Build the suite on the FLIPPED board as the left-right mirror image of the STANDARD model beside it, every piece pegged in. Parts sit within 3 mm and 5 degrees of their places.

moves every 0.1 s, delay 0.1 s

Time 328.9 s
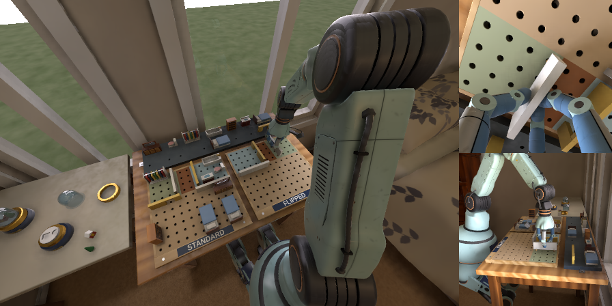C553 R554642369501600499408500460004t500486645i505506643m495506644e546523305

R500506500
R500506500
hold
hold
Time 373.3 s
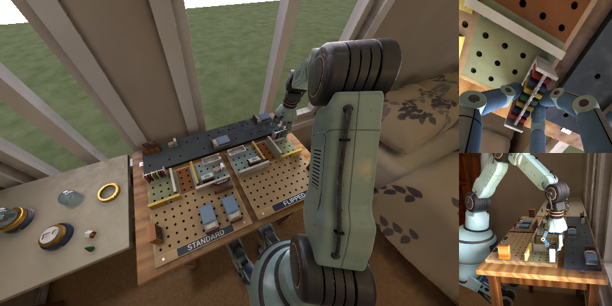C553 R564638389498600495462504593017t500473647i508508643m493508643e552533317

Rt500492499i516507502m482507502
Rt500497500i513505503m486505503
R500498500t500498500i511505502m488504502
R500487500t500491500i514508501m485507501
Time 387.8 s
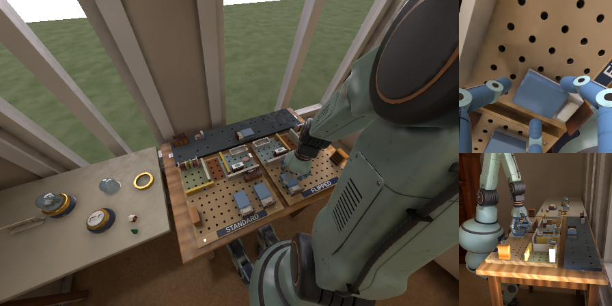C553 R563642327500600500539500408068t500459646i537521647m463521646e545510278

R484478507500490500500t500511500i490494500m510494500
R469477513500483500500t500511500i490494500m510494500
R455481519500475500500t500511500i489494500m510494500
R447487523500468501500t500508500i492496500m507496500
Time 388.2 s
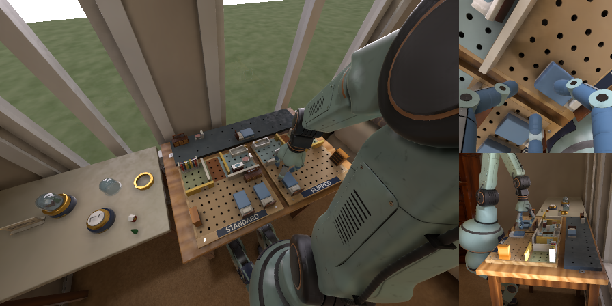C553 R553634331501600500556499417047t500469646i528516647m472516647e544508273

R443491525500464501500t500503499i495497498m505497498
R443495525500462501500t500503500i496498500m503498500
R442497526500459501500t500501500i499499500m501499500
R442498526500456501500t500504499i495497498m505497498
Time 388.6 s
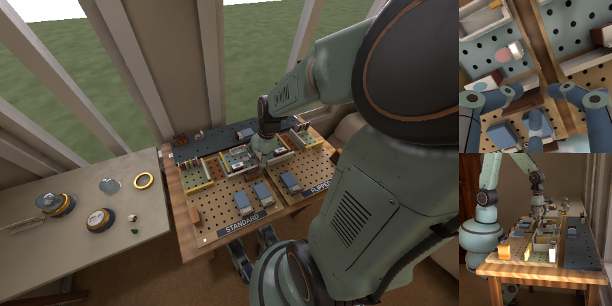C553 R529630341501600500591499459034t500475646i521513646m478512646e541509276

R442498525500454501500t500499500i499499500m501500500
R442499525500453501500t500503499i495497498m505498498
R442499525500452501500t500501501i500500501m500500501
R442499525500452501500t500501500i498499500m501499500
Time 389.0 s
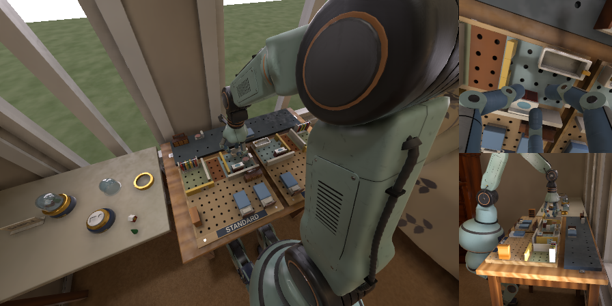C553 R504629352501600500597499526027t500477645i518510645m482511645e534514287

R442498526500452501500t500500501i502501502m499500502
R443498526500453501500t500502499i497498499m503498499
R443499525500454501500t500499501i501500501m499501501
R443499525501456501500t500503499i496498498m504498498
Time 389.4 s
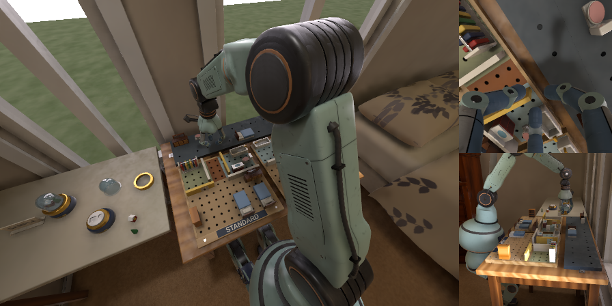C553 R479628363501600499555500583025t500478646i517510646m482510646e523524298

R442498525501457501500t500500501i502501501m498501501
R443498525500461500500
R445500525500464500500
R449503523501468501500
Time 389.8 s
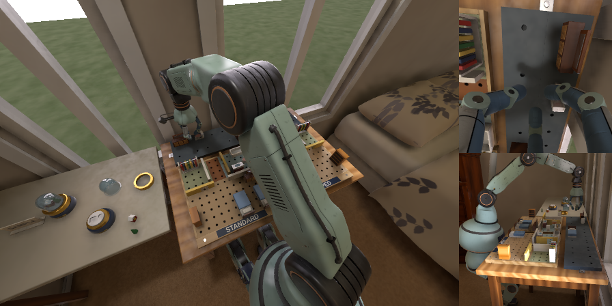C553 R454627373501600499496501600027t500478647i518510646m481511646e508539308

R455507520501472501500
R471512513500482501500
R486515507500490501500
R495509504
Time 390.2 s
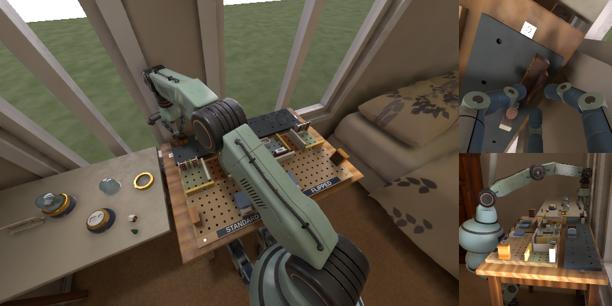C553 R437631380501600499462501592028t500478647i519511647m481511646e496562316

R499503501
hold
hold
R502506501t500505500i496498500m504498500
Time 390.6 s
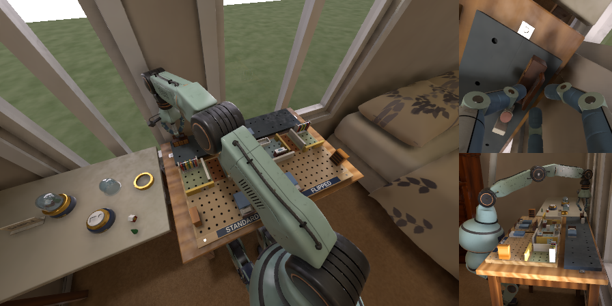C553 R437632381500600500460500592028t500478647i519511647m481511646e494564317

R503512501501501499500
R502512501t500505500i495497500m504498500
R500509500t500505500i495497500m504498500
R500505500t500505500i495497500m504498500
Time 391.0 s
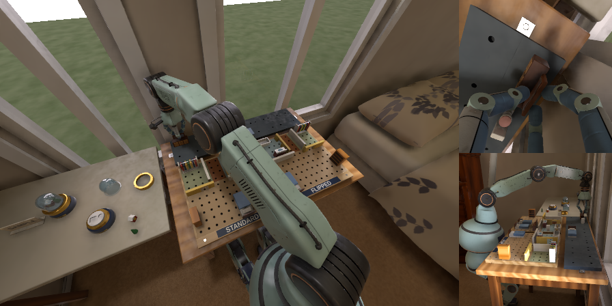C553 R437637381501600501461500592017t500484647i514508647m485509647e494564317

Rt500505500i495497500m504498500
Rt500505500i495497500m504497500
R500500500t500501500i499499500m504497500
Rt500500499m505497500
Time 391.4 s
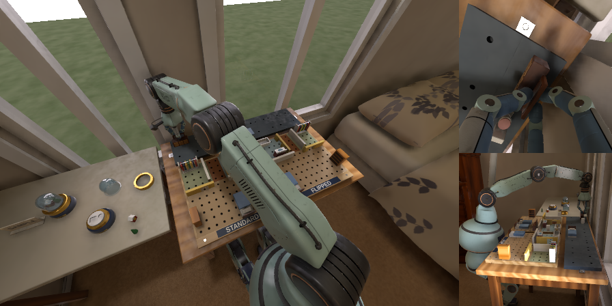C553 R437637381501600501461500592009t500488648i510506648m489507647e494564317

Rm505497499
Rm505496499
Ri498498499m502498499
Rt500513493i483490489m515490489
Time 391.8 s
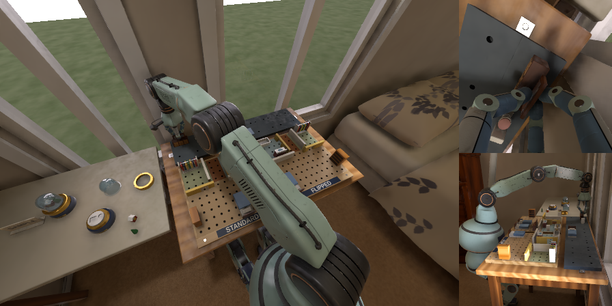C553 R437637381501600501461500592007t500487647i510506647m493505647e494564317

Rt500525485i471483476m528483476
Rt500532478i466480466m534479465
Rt500530479m533480466
R501497500
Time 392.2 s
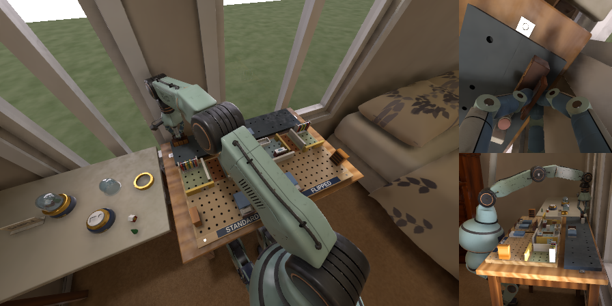C553 R437637381501600501461500592000t500490646i505504645m496504645e494564317

R501485500
R505472498
R522468493
R543470487
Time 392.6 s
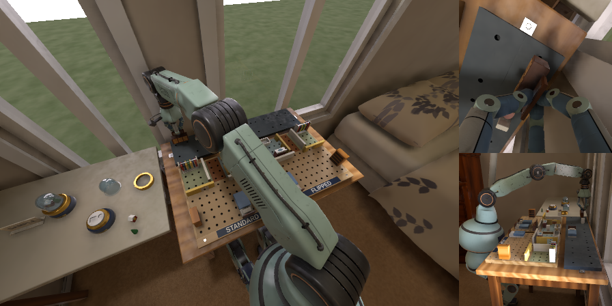C553 R439630380501600501461500592000t500490645i505504645m496504645e496562316

R556477482499500500500
R561485480
R562490480
R563492480
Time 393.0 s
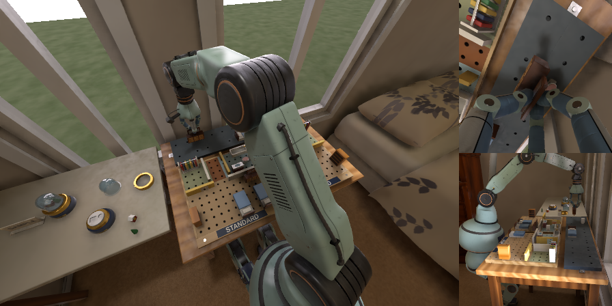C553 R467621372501600500461500592000t500490645i505504645m496504645e515532305

R565493480
R564493480
R564493480
R564493480
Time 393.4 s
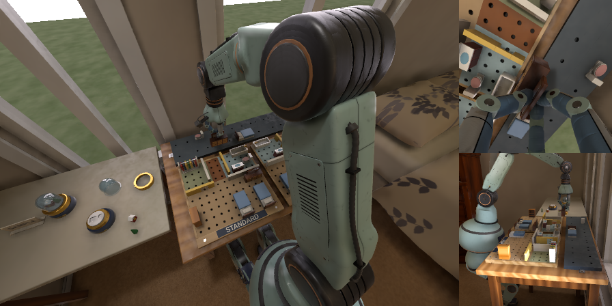C553 R492618364500600500461500592000t500490645i505504645m496504645e527521296

R563495481
R564497481
R565499480499499498500
R563502480
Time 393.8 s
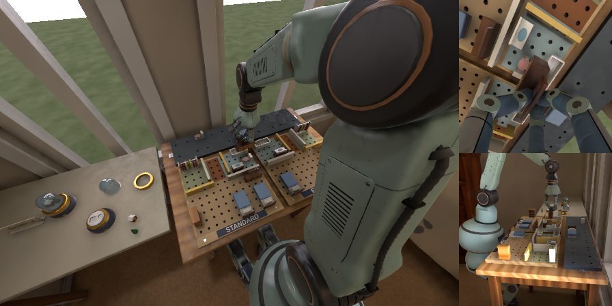C553 R523616355501600500460500592000t500490645i505504645m496504645e540511281

R563508481
R561515482
R552525485
R541533489
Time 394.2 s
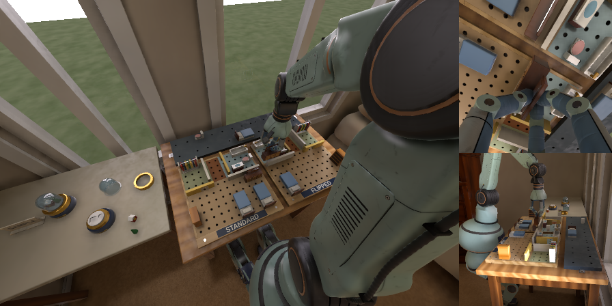C553 R546621348501600500460501592000t500490645i505504645m496504645e543509276

R524532494
R510526498
R502514500
hold
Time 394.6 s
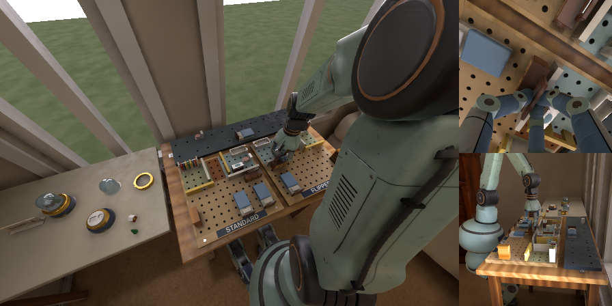C553 R555633345501600499460501592000t500490645i505504645m496504645e544511283

hold
hold
R500501500500501500500
R500503500
R500504500501501500500
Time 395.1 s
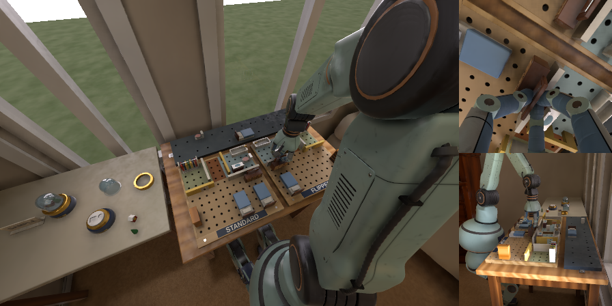C553 R555634345502600499460501592000t500490645i505504645m496504645e544511283

R499505500
R499505500
R500505500
R500505500
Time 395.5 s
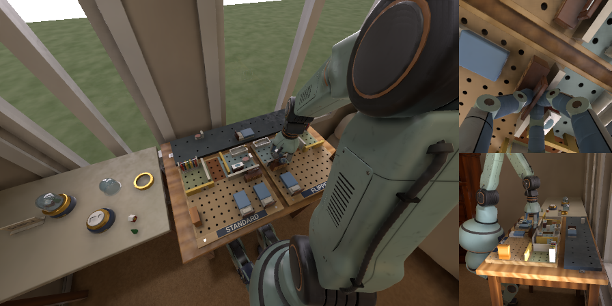C553 R555636345502600500461501592000t500490645i505504645m496504645e544512284

R500506500
R500505500
hold
hold
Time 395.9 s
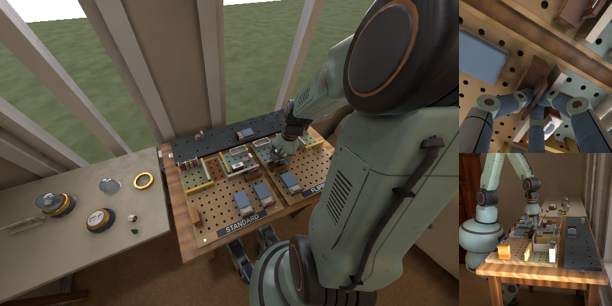C553 R555638345502600500461501592000t500490645i505504645m496504645e544512286

Rt500517490i480488485m520487484
R500500500t500502499i498499499m502499499
Rt500498500i501501500m499501500
Rt500496500i503502500m497502500
Rt500492500i508504500m491504500
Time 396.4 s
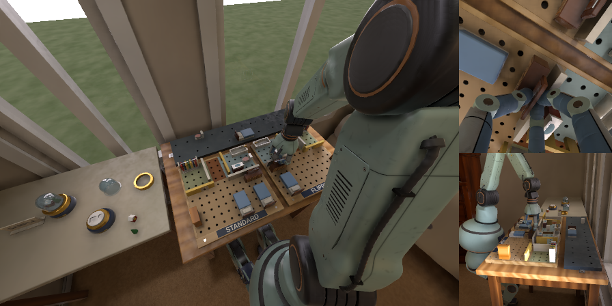C553 R555638345502600500461501592005t500487646i507506645m494506646e545512286

Rt500491500i508503500m491504500
Rt500495501i507503501m492503501
R500497501t500496500i507503501m492503501
R498485502t500496500i507504501m493503500
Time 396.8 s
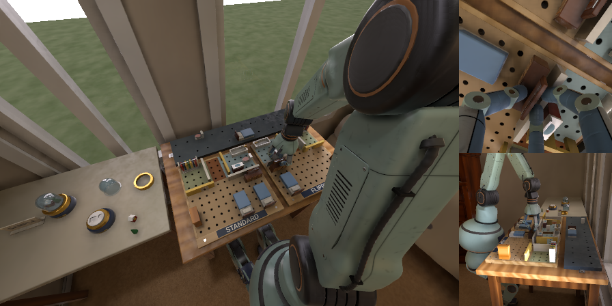C553 R555638345502600500461501592021t500479646i514509645m486509646e545512286

R492474504500498500500i506503501m495503500
R474472512500491500500m497502500
R455478521499483500500
R444486528499476500500
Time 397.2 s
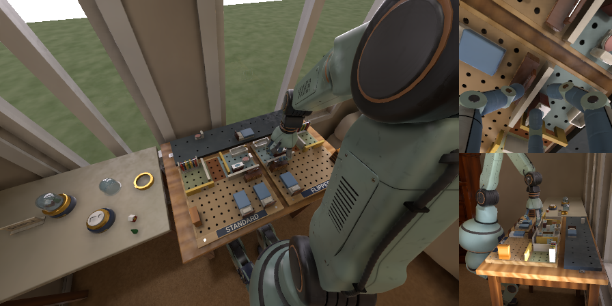C553 R550629348502600500456500590033t500475646i521512647m479512646e543511282

R439494530499472501500
R438499530500469501500
R440502530500468501500
R440503530500466501500
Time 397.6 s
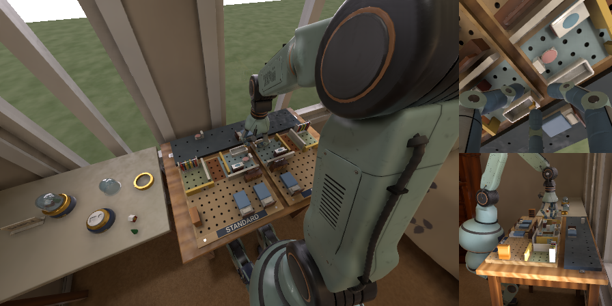C553 R524625360502600500424502565034t500475646i521513647m479513646e538515289

R439504530500465501500
R439504530500465501500
R439504530500466501500
R439505531500467501500
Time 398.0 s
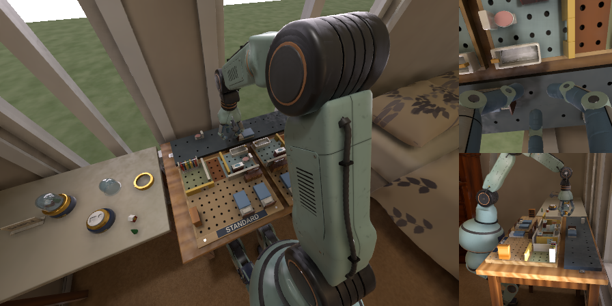C553 R498626373502600499402502519034t500475646i521513647m479513646e528524302

R441508530500469501500
R444514528500473501500
R452519524500478501500
R469522516501486502500
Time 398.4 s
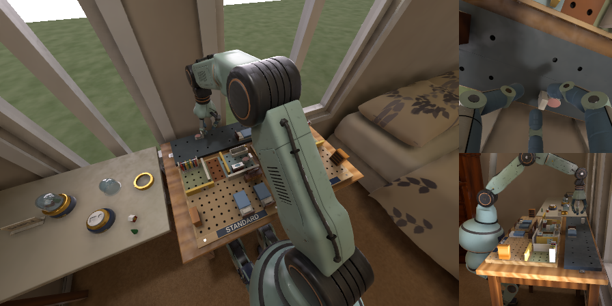C553 R472629385502600499404502473034t500475646i521513647m479513646e514541315

R485521508501493501500
R496513503
hold
hold
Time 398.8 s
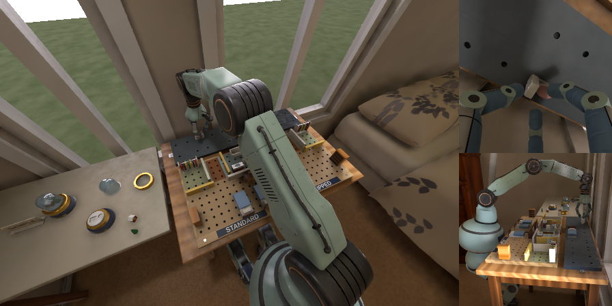C553 R463637389502600500408501460034t500475646i521513647m479513646e508552319

R500500500500500501500
hold
hold
R501506500t500504500i496497500m504498500
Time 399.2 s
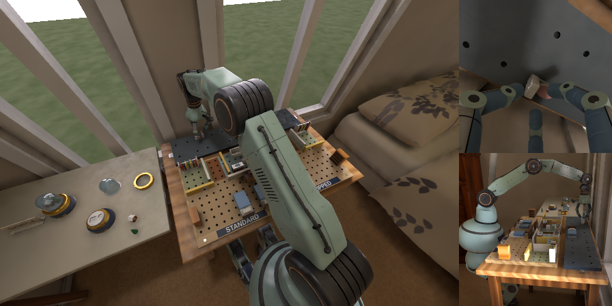C553 R463637389501600500408500460034t500475646i521513647m479513646e508552319

R501511500
R501511500t500504500i495497499m504497500
R500508500t500504500i495497499m504497500
R500504500t500504500i495498500m504497500
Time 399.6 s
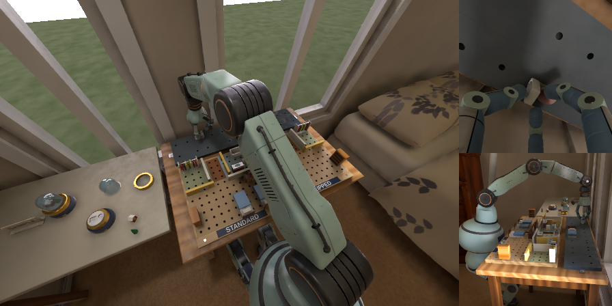C553 R463641389501600499408500460026t500479646i518510647m482511646e508553320

Rt500504500i496498500m504498500
Rt500504500i496498500m504498500
Rt500499500i496497500m504498500
Rt500501500i499499500m501499500
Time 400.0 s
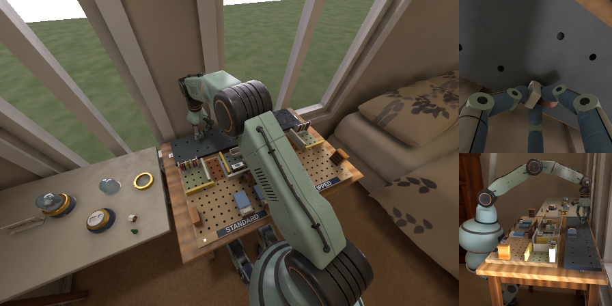C553 R463642389501600500408500460017t500483647i514508647m486508647e508553320

Rt500513494i485491491m514491491
Rt500525486i472484478m527484479
Rt500532479i464479467m533480469
Rt500531479i471480472m523481477
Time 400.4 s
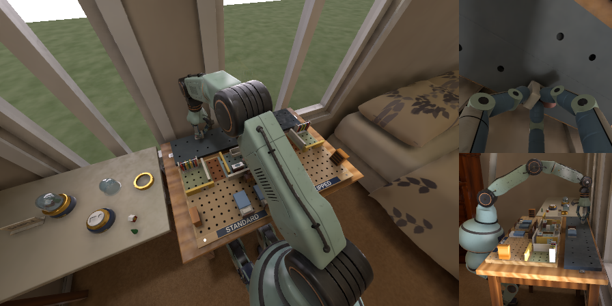C553 R463642389501600500408500460006t500484646i506506644m496506643e508553320

Ri471480471m527481473
Rt500530480m527481474
hold
R500498500
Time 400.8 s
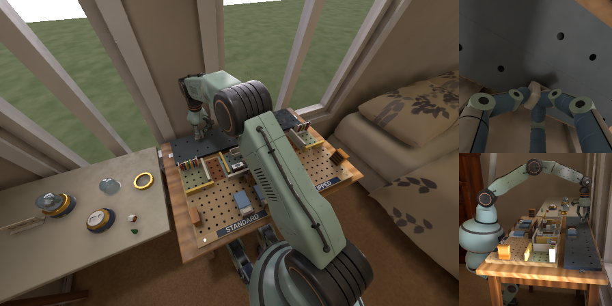C553 R463642389501600500408500460005t500485646i506506644m496507642e508553320

R500487500
R502475499500501500500
R511472495500508500500
R521477491500517500500
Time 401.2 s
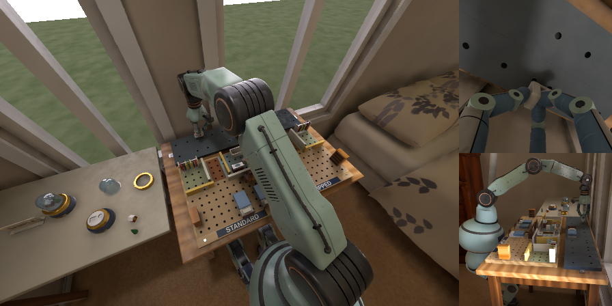C553 R464636389501600500408500461005t500485646i506506644m496507642e509551319

R528483489500525500500
R532489488500530500500
R534493488500534500500
R533495488500537500500
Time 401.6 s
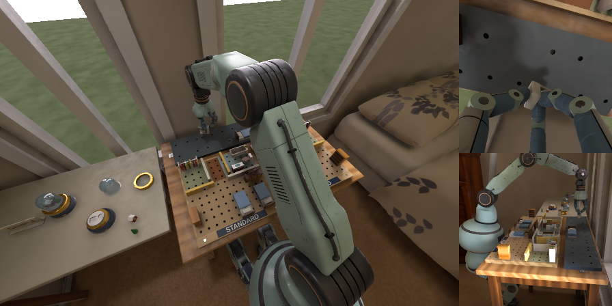C553 R475629385500600500400500494005t500485646i506506644m496507642e516539313

R533496487499541500500
R533497487499543500500
R533498487500545500500
R533498487500546500500
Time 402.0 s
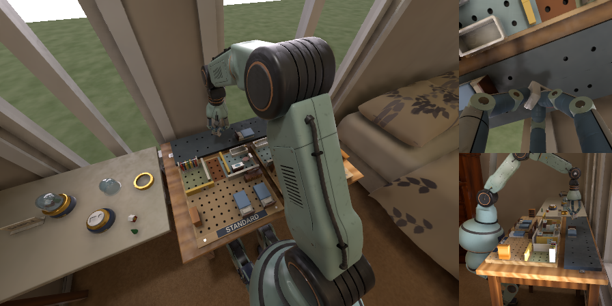C553 R489627379500600500414500552005t500485646i506506644m496507642e524530308

R534498487499547500500
R533498488499547500500
R534499487499548499500
R533499487500546499500
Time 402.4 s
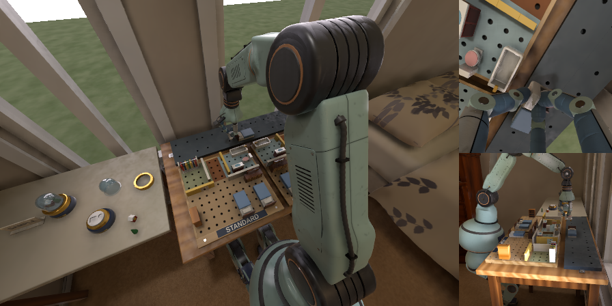C553 R506626373500600500477500597005t500485646i506506644m496507642e532522300

R533499487500546500500
R533500488500544500500
R533502488500542500500
R533503488500540500500
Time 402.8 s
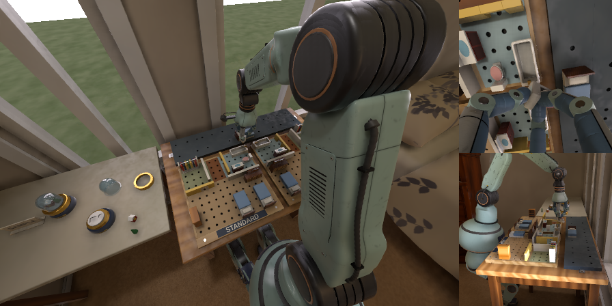C553 R519626368500600500536500593005t500485646i506506644m496507642e536519296

R533505487499537500500
R532508488499533500500
R530513489500529499500
R527518490500524499500
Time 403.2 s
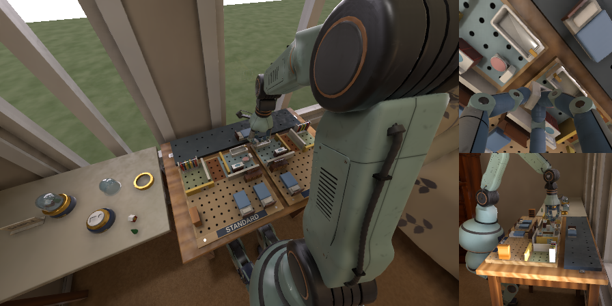C553 R533628363499600499580501560005t500485646i506506644m496507642e540516293

R517520493500513500500
R508520497500505500500
R503513499
hold
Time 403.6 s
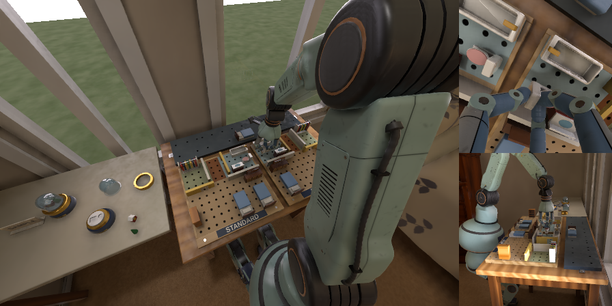C553 R541637360500600500592501539005t500485646i506506644m496507642e542517295

hold
hold
R499500500500500499500
R498502500500500498500
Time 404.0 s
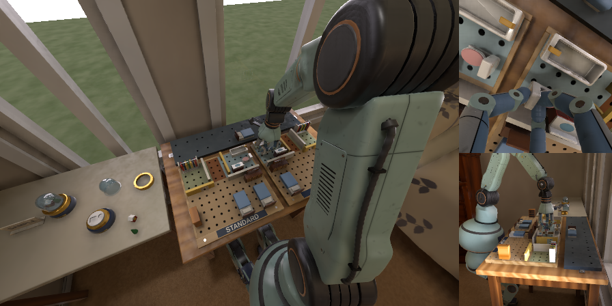C553 R541638360500600500592500539005t500485646i506506644m496507642e542517295

R499504500501500498500
R500505500
R500505499500500499500
R500505500
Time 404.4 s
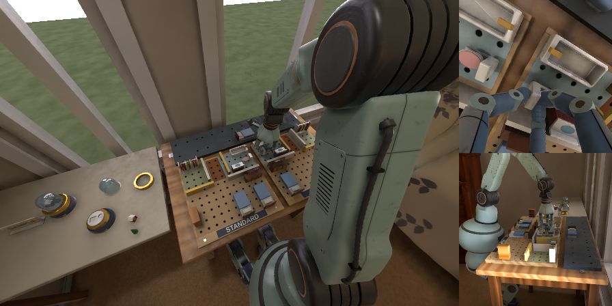C553 R541639360502600500592498539005t500485646i506506644m496507642e541518296

R500506500
R500508500
R500500500m526480474
hold
